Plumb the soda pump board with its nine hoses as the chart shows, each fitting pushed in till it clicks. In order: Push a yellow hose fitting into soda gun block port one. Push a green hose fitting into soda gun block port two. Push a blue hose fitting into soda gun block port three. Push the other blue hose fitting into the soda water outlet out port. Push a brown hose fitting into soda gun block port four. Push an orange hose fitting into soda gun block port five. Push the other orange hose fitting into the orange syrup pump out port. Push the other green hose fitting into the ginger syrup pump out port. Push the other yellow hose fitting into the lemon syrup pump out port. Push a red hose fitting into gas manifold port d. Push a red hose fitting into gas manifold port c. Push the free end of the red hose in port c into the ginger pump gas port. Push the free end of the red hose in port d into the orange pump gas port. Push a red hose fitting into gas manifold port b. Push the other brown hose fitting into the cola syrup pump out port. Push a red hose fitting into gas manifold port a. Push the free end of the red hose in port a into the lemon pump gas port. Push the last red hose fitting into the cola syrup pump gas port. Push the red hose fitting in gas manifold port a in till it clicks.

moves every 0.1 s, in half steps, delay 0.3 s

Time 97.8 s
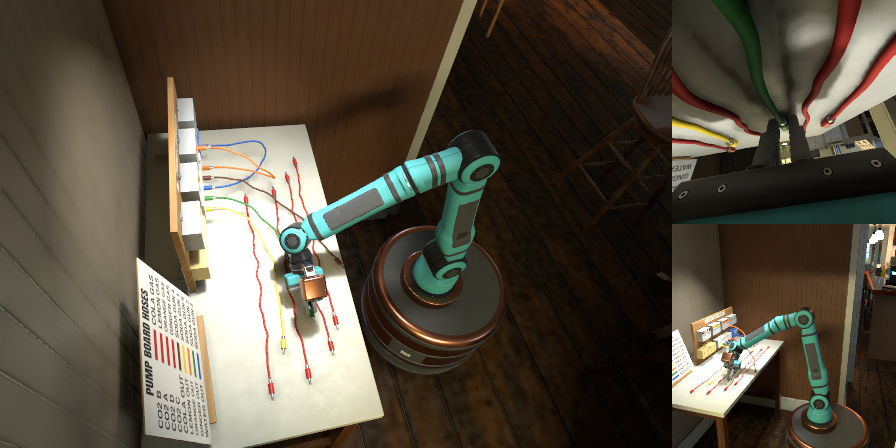C554 R520801385526567430593500536013

R459406582500534500500
R453416597500536500500
R448426606500536500500
R448430611502536501500
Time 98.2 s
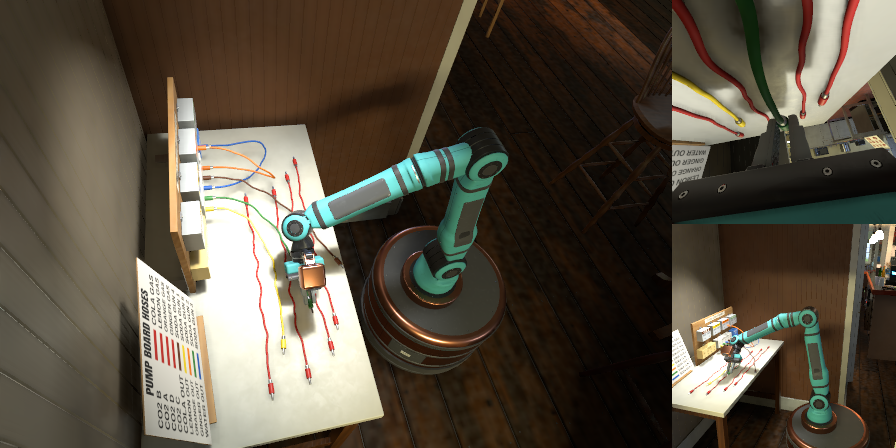C554 R517787391519567428597500525013

R447430612502536501500
R446430614501536503500
R446432614499536502500
R446432614500536500500
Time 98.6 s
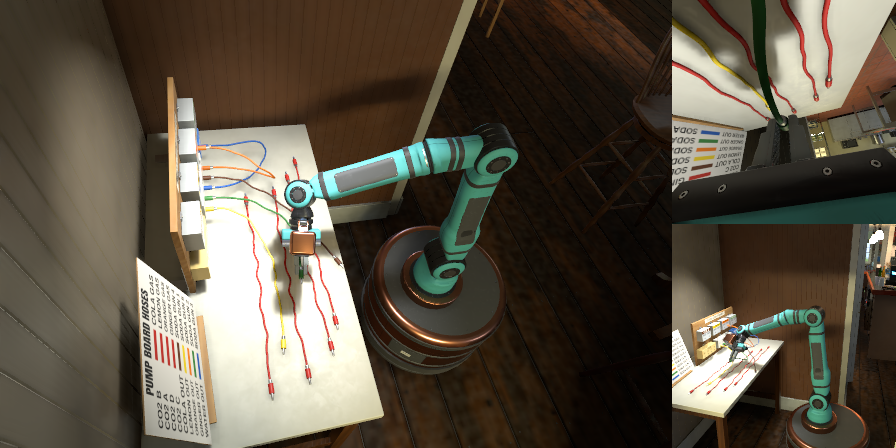C554 R508775409503567425600499504013

R446432614502538501500
R446432614502538501500
R445434616502538501500
R443440619502536501500
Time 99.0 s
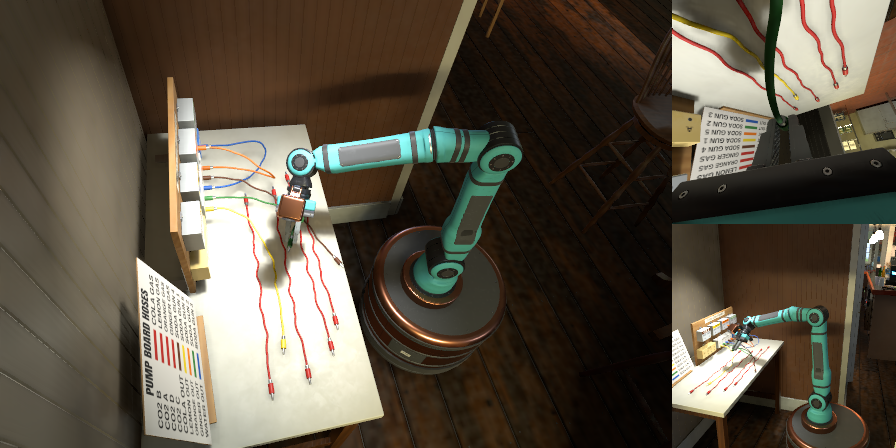C554 R497762431486566427598499480013

R442450621502536501500
R442462626502536501500
R441470627502538501500
R439480631502538501500
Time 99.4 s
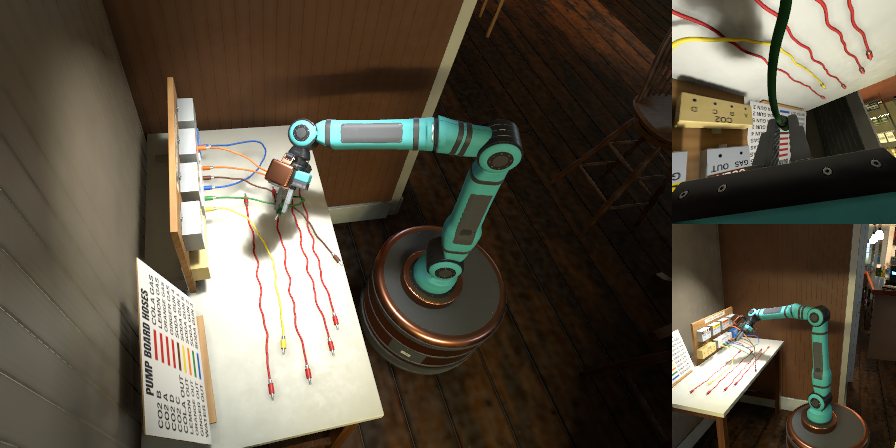C554 R488751451470567432591499460013

R439486631502538501500
R438492633502536501500
R439492631501536503500
R438494633501538503500
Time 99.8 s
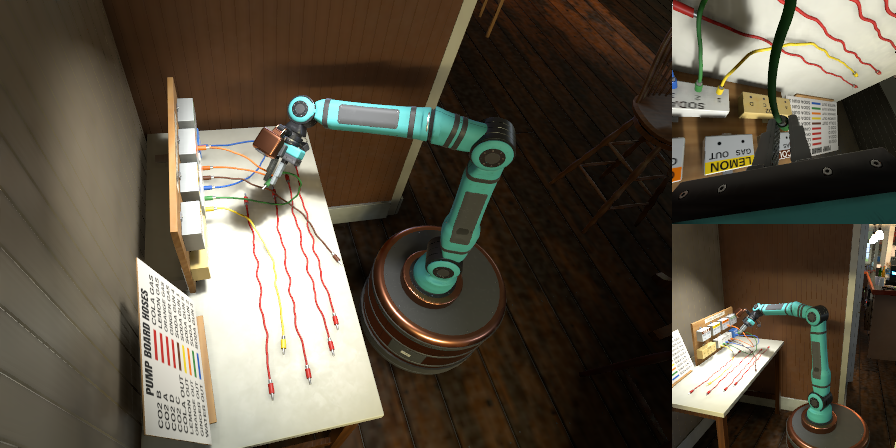C554 R477747474456567440581499441013

R438494633502538501500
R438492633502538501500
R436494632502536501500
R431496629502536501500
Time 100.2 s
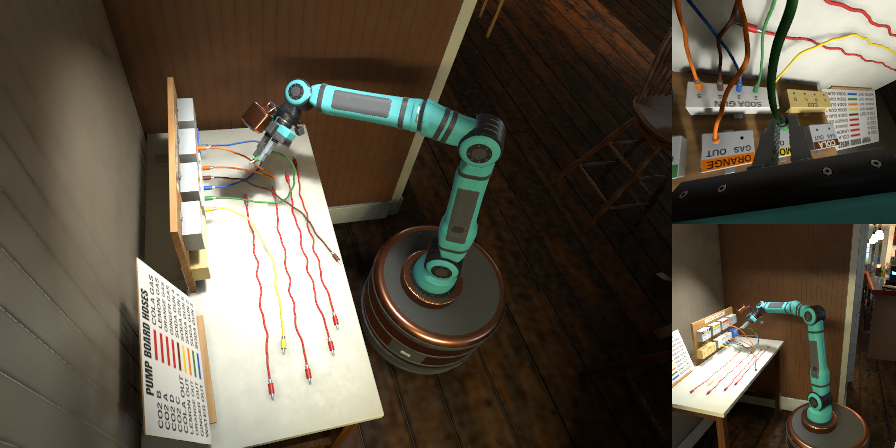C554 R468747493446567449568499427013

R421502621502538501500
R408508609502538501500
R394514592502538501500
R388520575502536501500
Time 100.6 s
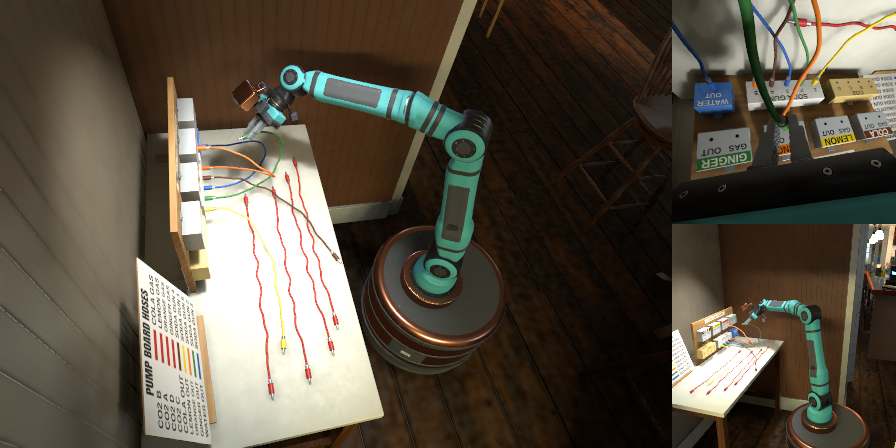C554 R457746516437567461551499414013

R388524554502534501500
R402522537501526503500
R424516522501516503500
R452510512
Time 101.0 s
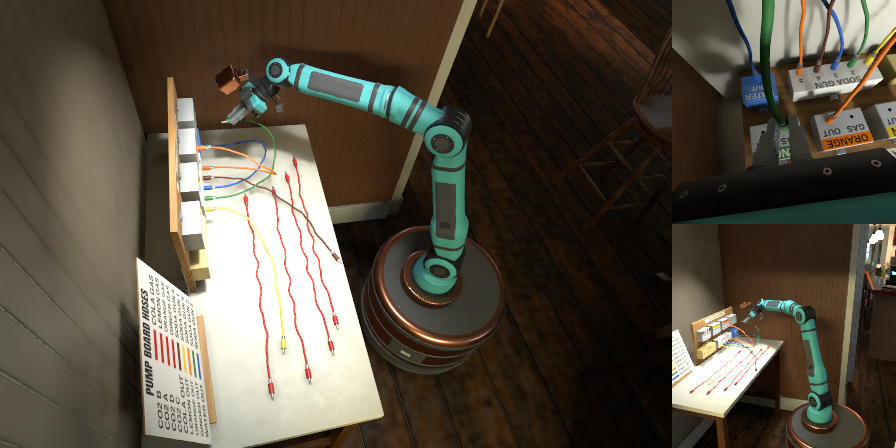C554 R437749533430567478530499404013

R476502505
R492500502
hold
hold
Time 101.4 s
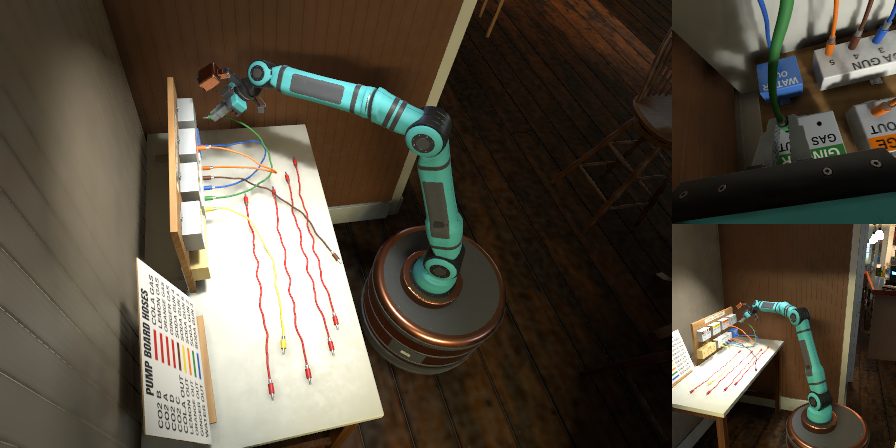C554 R427752536428567483523499403013

hold
hold
hold
R502496497
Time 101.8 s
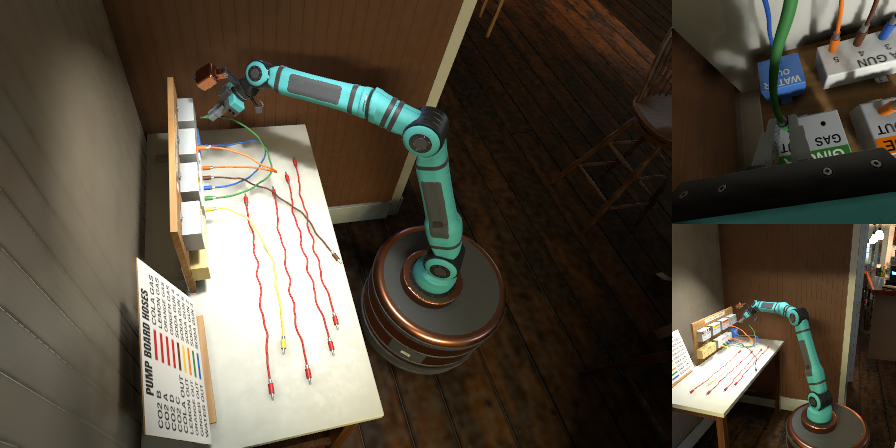C554 R426752536428567483523500403013

R503494495
hold
hold
R503496499
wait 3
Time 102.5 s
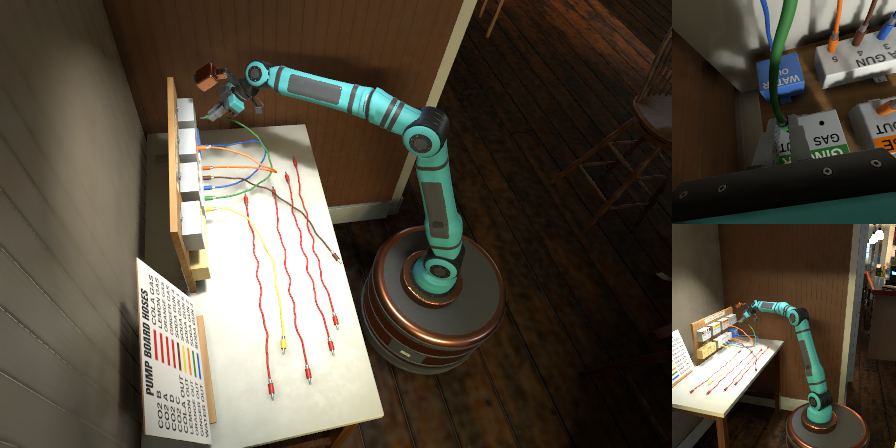C554 R426752536428567483523500403013

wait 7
R492496498501500503500
R481496494502502505500
R474496493
R474496493
R476496494
R476498494
